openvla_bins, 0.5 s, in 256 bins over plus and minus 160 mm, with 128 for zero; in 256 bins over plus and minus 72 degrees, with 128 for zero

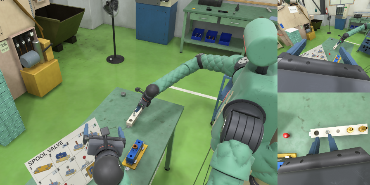R -9 116 1593, -47 61 64, 30 -57 77, 28. L -128 133 820, -20 -43 88, 95 14 28, 110. Base. Camera 1169, 1 -80 -60

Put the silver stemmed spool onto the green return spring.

127 123 136 129 130 129 66 128 128 128 128 128 128 255 128 128 128
